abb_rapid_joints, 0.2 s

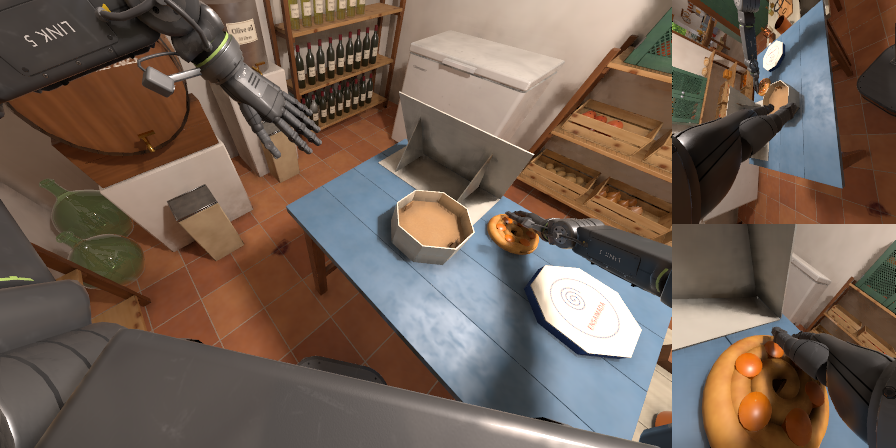R joints 74 55 -113 57 -91 15 -145, 620 -466 9, 11 17 -98, 94 -33 5, 23, tips 57 73 72, 27 106 94, 5 113 100, -17 106 95, -37 90 82. L joints 123 60 -101 111 -64 73 137, 461 205 363, 25 23 -94, -5 97 23, 40, tips 58 -74 73, 28 -120 81, 5 -132 82, -19 -124 79, -41 -104 69. Torso joints 759. Base. Camera 126 13 600, 58 11 -81, 18 -98 0
T_ROB_R: MoveAbsJ [74.3,54.9,-112.6,56.9,-91.0,14.5,-145.0], vmax, fine, tool0;
T_ROB_R: g_MoveTo 23.3;
T_ROB_R: Set_thumb [57.3,73.3,72.4];
T_ROB_R: Set_index [26.5,105.7,94.1];
T_ROB_R: Set_middle [4.9,112.7,100.1];
T_ROB_R: Set_ring [-17.0,106.3,95.4];
T_ROB_R: Set_little [-37.2,89.9,82.3];
T_ROB_L: MoveAbsJ [123.0,60.4,-101.2,111.0,-64.1,73.4,136.8], vmax, fine, tool0;
T_ROB_L: g_MoveTo 39.9;
T_ROB_L: Set_thumb [57.6,-73.9,72.5];
T_ROB_L: Set_index [28.2,-120.5,81.2];
T_ROB_L: Set_middle [5.0,-132.2,81.7];
T_ROB_L: Set_ring [-19.4,-124.2,78.6];
T_ROB_L: Set_little [-41.5,-103.9,69.1];
Set_torso [759.4];
Set_base [0.0,0.0,0.0];

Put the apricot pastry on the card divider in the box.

T_ROB_R: MoveAbsJ [77.7,57.9,-116.3,64.0,-98.3,15.8,-135.5], vmax, fine, tool0;
T_ROB_R: g_MoveTo 23.2;
T_ROB_R: Set_thumb [57.4,73.3,72.3];
T_ROB_R: Set_index [26.6,105.6,94.4];
T_ROB_R: Set_middle [4.9,112.9,100.0];
T_ROB_R: Set_ring [-16.9,105.7,95.4];
T_ROB_R: Set_little [-37.4,90.0,82.2];
T_ROB_L: g_MoveTo 39.4;
T_ROB_L: Set_thumb [57.4,-74.1,72.4];
T_ROB_L: Set_index [28.5,-122.5,78.1];
T_ROB_L: Set_middle [5.1,-131.5,81.5];
T_ROB_L: Set_ring [-19.5,-124.3,78.9];
T_ROB_L: Set_little [-41.9,-103.6,68.9];
